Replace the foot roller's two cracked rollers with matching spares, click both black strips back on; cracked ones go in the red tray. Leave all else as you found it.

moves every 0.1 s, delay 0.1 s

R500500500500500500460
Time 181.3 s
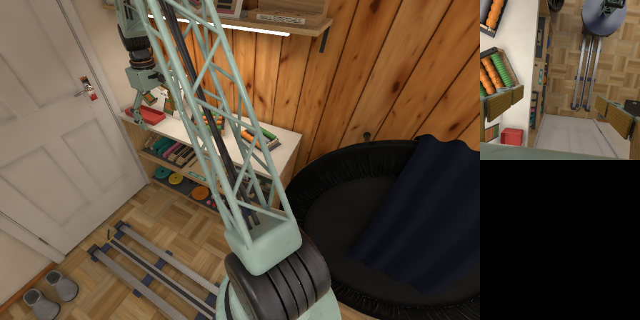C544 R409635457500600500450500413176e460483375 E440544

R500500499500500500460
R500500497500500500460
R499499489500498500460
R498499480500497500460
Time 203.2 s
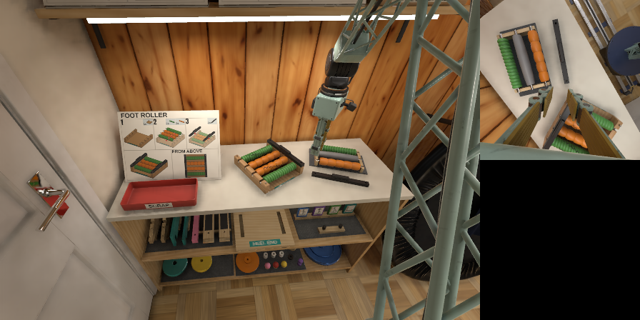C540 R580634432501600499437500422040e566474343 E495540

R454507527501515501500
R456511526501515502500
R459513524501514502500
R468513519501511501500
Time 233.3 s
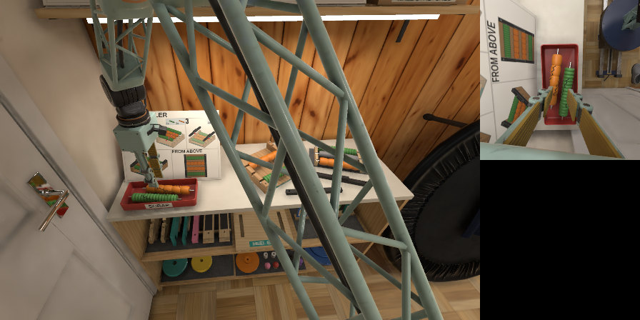C540 R428639391499600500493500400040e487477324 E495540

R557500514
R556499513500501498500
R556500513500501498500
R557500513500501498500
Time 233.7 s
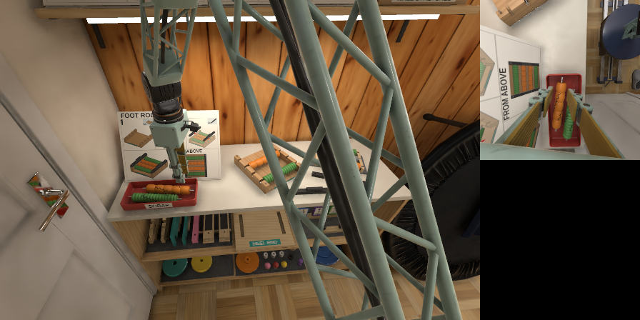C540 R452639396498600500492500400040e500473326 E495540

R558500514500501498500
R557500513
R557500513500501498500
R556500513
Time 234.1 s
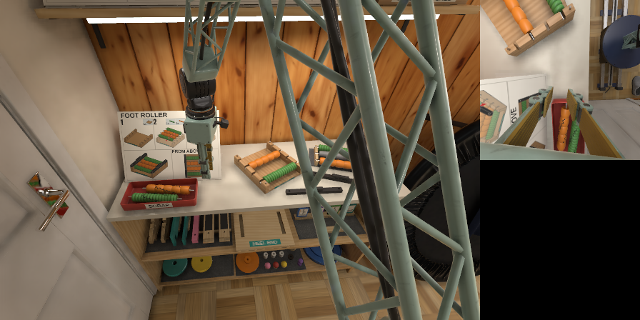C540 R476639402498600500491500400040e513470329 E495540

R556500513500501498500
R556500512500501498500
R556500513
R557501513500501498500
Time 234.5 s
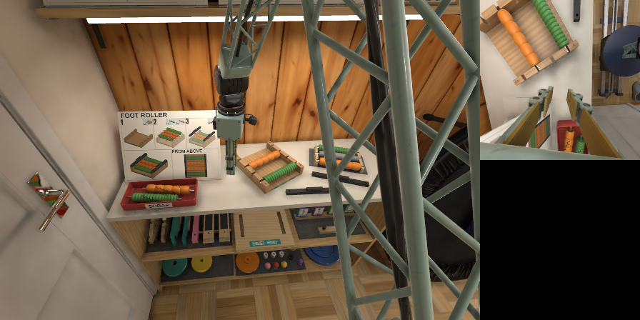C540 R499639407498600500490499400040e526468331 E495540

R557500513
R557500513500501497500
R557500514501501497500
R557501514501501498500
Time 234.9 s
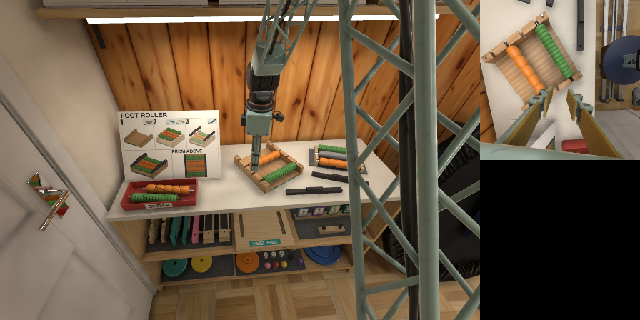C540 R523639413498600500489499401040e538468334 E495540

R557500513500501498500
R556500513500501498500
R557500513
R557500514501501498500
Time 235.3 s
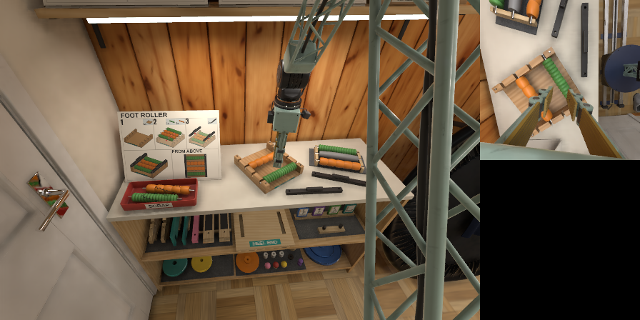C540 R547639418498600499488499401039e551469337 E495540

R557501514
R556501514500501497500
R557500514500501497500
R556501513500501498500
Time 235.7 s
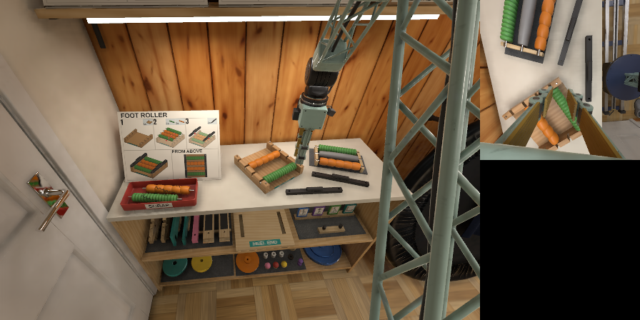C540 R567639423498600499487499401040e560471340 E495540

R557503514501501498500
R557506514
R557508514501501498500
R557510514500502498500
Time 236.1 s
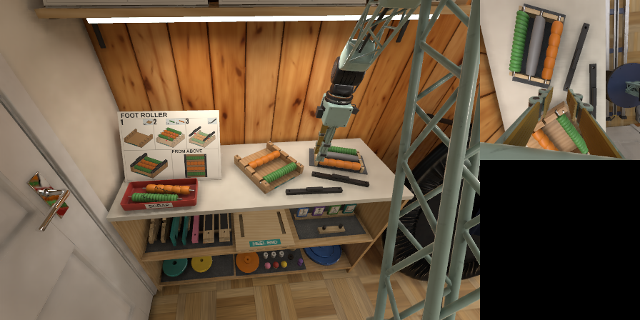C540 R594641429498600500485499401040e576477345 E495540

R555512513
R550512512
R541511510
R530510508
